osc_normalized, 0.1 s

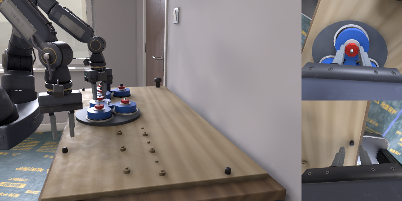R 329 -363 74, 0 0 -100, -97 -22 0, 35. L 429 19 80, 0 0 -100, 87 50 0, 33. Base. Camera 448 -1061 358, 18 95 -27, 98 -19 0

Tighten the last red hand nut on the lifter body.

[0.000, 0.000, 0.000, 0.000, 0.000, 0.000, 0.37, 0.000, 0.000, 0.000, 0.000, 0.001, -0.337, 1.00, 0.000, 0.000, 0.000]
